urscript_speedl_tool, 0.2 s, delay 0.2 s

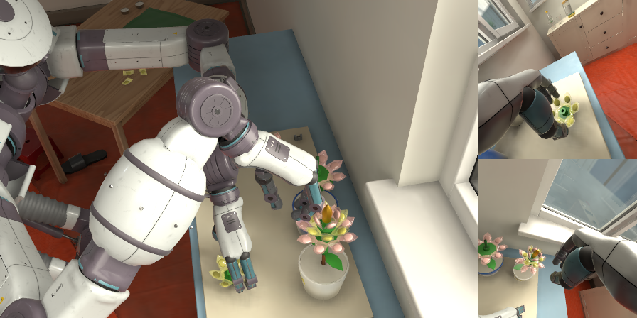R 33 739 596, -1 100 0, 96 1 -28, 19, tips 21 39 153, 30 77 155, 5 78 155. L -84 1052 661, 3 100 -7, -37 8 93, 68, tips 21 -12 153, 30 -103 155, 6 -97 155. Camera 1100, -5 72 69, 100 7 0

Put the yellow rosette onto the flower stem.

speedl(in_tool([0.000, 0.000, 0.000, 0.00, 0.00, 0.00]), a=5) # right
rq_move(214) # right
set_thumb([0.000, 0.000, 0.000]) # right
set_index([0.000, 0.000, 0.000]) # right
set_middle([0.000, 0.000, 0.000]) # right
speedl(in_tool([-0.105, 0.005, -0.218, -0.01, 0.00, -0.07]), a=5) # left
rq_move(142) # left
set_thumb([0.000, 0.000, 0.000]) # left
set_index([0.000, 0.000, 0.000]) # left
set_middle([0.000, 0.000, 0.000]) # left
